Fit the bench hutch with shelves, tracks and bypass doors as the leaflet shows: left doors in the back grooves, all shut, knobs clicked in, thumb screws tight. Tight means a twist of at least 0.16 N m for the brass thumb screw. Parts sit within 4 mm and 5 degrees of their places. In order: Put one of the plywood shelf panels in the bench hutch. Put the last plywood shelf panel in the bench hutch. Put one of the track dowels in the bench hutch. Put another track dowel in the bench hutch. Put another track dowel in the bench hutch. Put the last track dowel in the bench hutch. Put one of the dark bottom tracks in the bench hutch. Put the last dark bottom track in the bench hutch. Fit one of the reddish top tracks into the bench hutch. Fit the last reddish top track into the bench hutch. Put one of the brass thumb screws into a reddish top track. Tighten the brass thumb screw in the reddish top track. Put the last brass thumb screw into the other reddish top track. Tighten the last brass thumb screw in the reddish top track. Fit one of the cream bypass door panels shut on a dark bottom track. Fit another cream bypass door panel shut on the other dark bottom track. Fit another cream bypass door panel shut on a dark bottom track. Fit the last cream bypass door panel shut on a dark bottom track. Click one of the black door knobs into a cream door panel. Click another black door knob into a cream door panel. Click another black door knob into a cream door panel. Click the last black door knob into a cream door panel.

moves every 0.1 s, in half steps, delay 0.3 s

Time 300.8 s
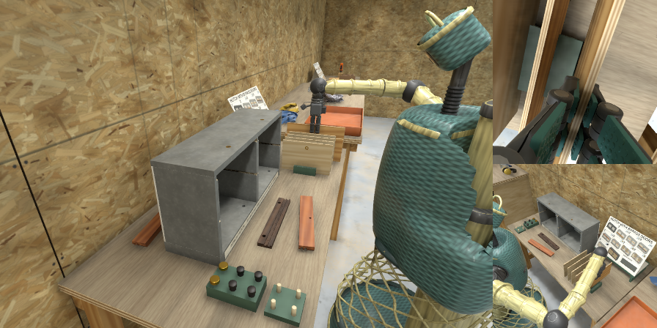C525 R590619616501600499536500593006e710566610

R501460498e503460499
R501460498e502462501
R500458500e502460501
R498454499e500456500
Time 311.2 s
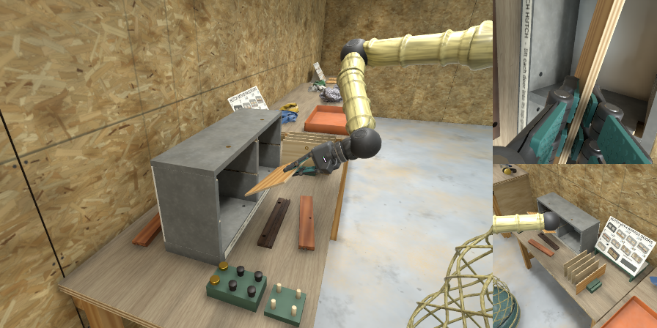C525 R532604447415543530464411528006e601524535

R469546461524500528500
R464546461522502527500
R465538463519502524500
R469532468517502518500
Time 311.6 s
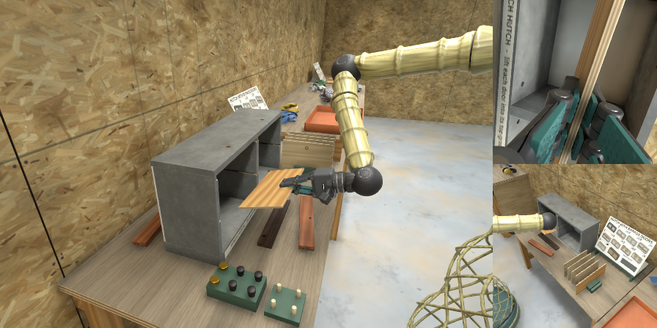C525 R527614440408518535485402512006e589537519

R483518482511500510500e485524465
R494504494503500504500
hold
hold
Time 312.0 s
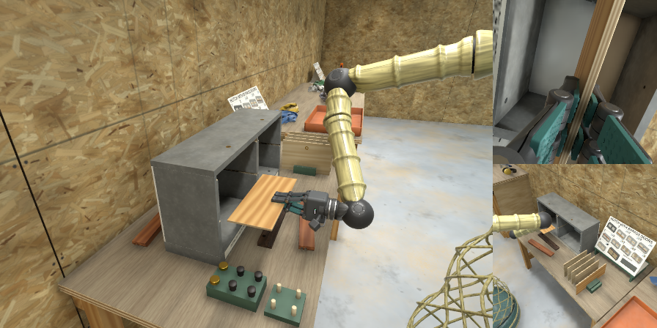C525 R520621433407501537499400500006e582545506

R501500498
hold
hold
hold
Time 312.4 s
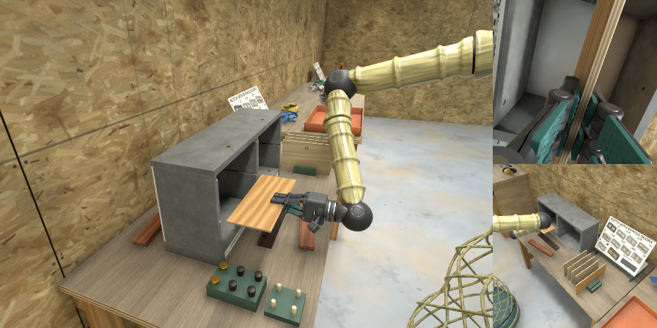C525 R520621433407501537499400500006e582545506

R494498506502496501500
R487498511502492501500
R485498510
R486496506500496500500
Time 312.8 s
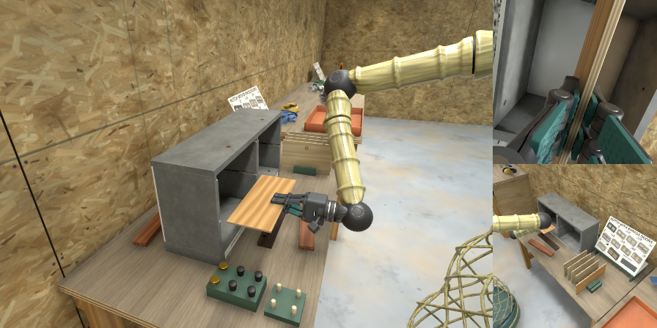C525 R520621434407501536499400500006e582545506

R485496503
R486498504
R494500506
R498500508
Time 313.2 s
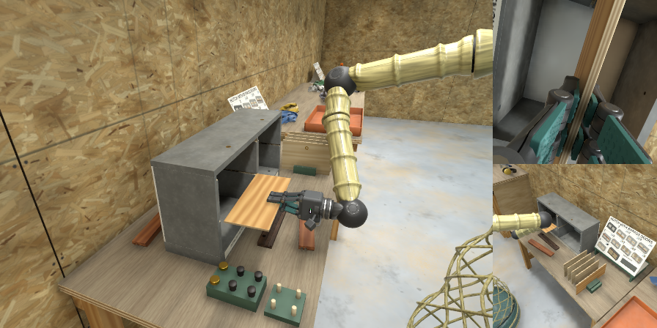C525 R517621436405501533499400500006e582542508

R497500505502504501500
R491498500502506501500e500510496
R488498498500506500500
R488500501499506502500
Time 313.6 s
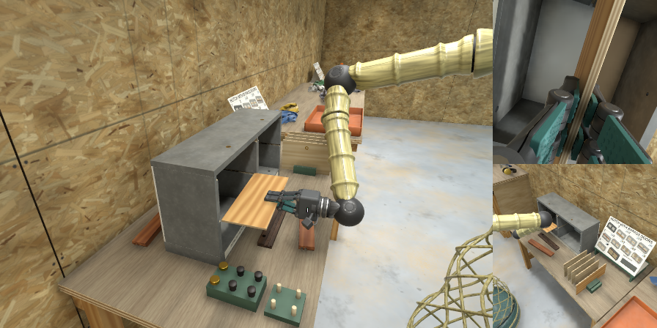C525 R515621437406500533499400500006e582542508

hold
R498498499
R499498502
R500498500
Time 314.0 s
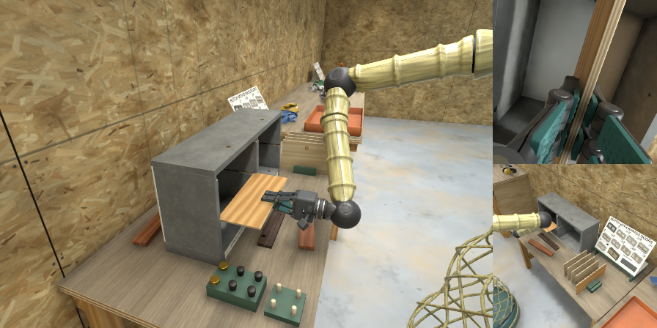C525 R513621437407500537500400499006e582543507

R497498501
R475498509
R449498520e497490501
R431500527e497490501
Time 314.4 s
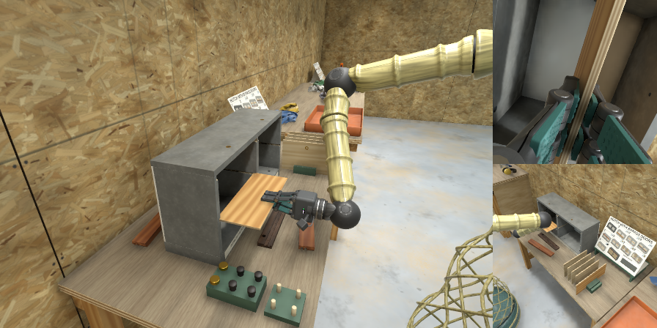C525 R513621437407500537500400500006e582543507

R426500529e497490501
R423500530e496490498
R423498530e494490494
R423498530e494492494
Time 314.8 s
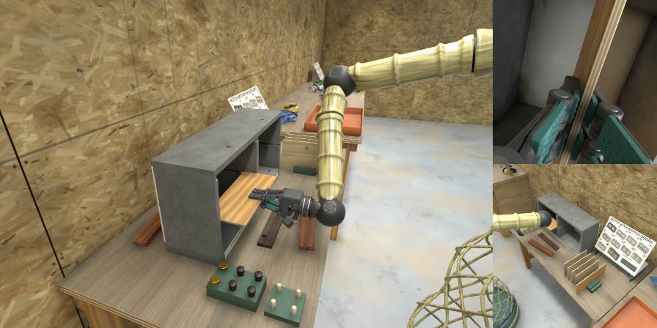C525 R499621442407499537500400499006e581541506

R424498528e493494492
R426498529e492494489
R430498526e491496486
R446500521e494498490
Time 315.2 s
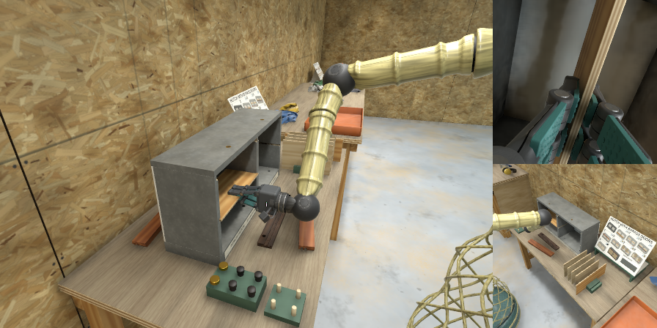C525 R483621448407500537500400499006e580540505

R466500514e495498493
R484498505e500500500
hold
hold
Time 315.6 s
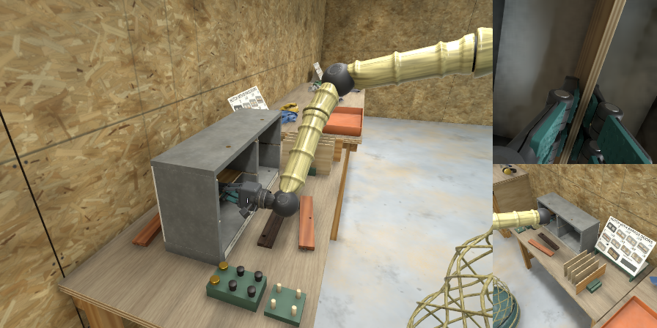C525 R471621453407500537500400499006e578539502

R497500501500500500520
hold
hold
hold
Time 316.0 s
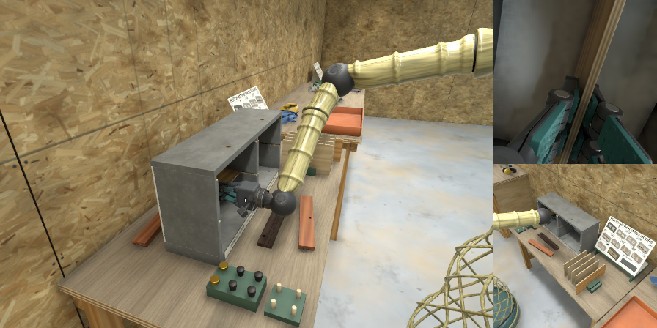C525 R470621453407500537500400499011e578539503

R505498496
R526498489
R552500478
R578500469e509502514
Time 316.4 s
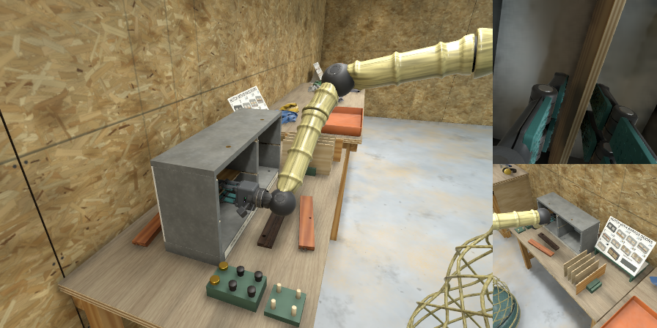C525 R470621453407500537500400500026e578539502

R594498464e513506518
R602500466502498501500e513508518
R601500476504496502500e514502521
R590496514511486501500e526482545
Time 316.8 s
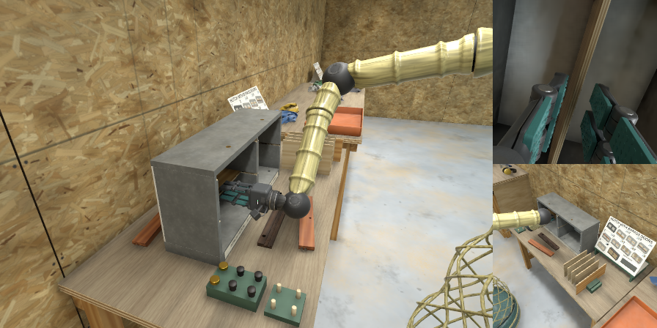C525 R486621447407501537499400500026e580539506

R575492555518476500500e539460568
R566492580522472501500e547444579
R564494584523472499500e551438579
R562494585524472497500e555434576
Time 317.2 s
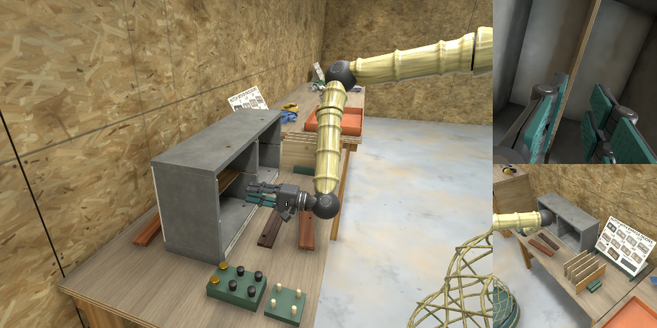C525 R505620450404498527500400492026e585535515

R561496586523472494500e557432571
R562496589525474491500e558428565
R562498592526474489500e562424562
R558498592525476486500
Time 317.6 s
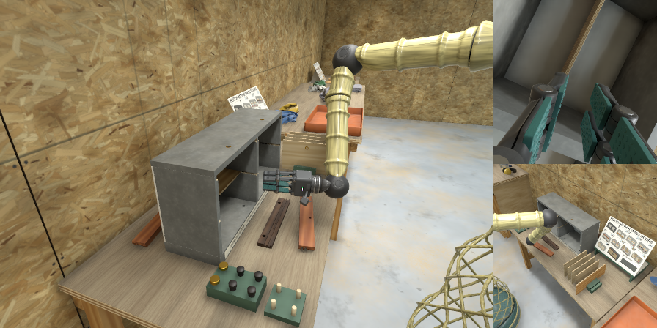C525 R518619468400498506501403475026e597522531

R556496591525476484500
R556492591524478481500e567416544
R556490591523478478500e568412538
R553488592522480475500e566404530
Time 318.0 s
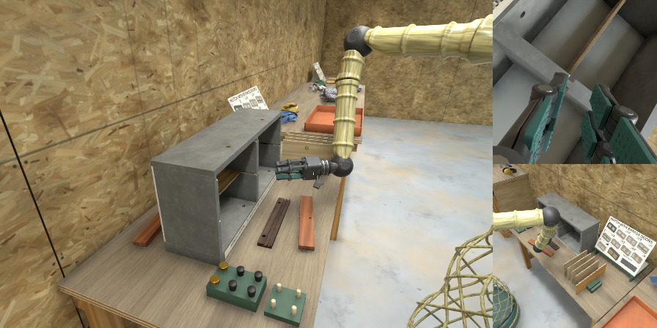C525 R531618487401508488497409458026e609505542

R550484590520480475500
R550480590518482474500
R550478590518482471500
R550474590519484469500
